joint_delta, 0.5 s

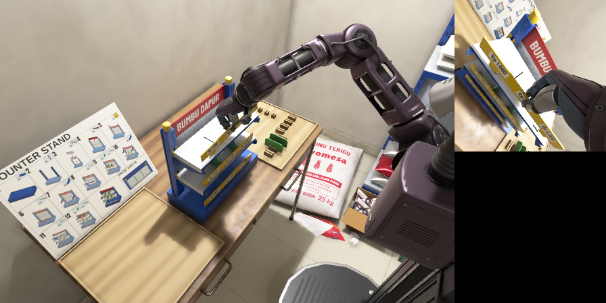R joints 128 15 -117 89 94 -69 60, 549 -16 296, -7 -20 -98, 99 10 -9, 0, tips 13 33 105, 18 45 106, 3 43 105, -11 40 102, -23 40 92. Torso joints 574. Base. Camera 216 550 873, 36 -60 -72, -85 -52 0

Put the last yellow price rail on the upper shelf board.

R483497499489502502486500t499512496i499493497m500498499r500498499l500501500
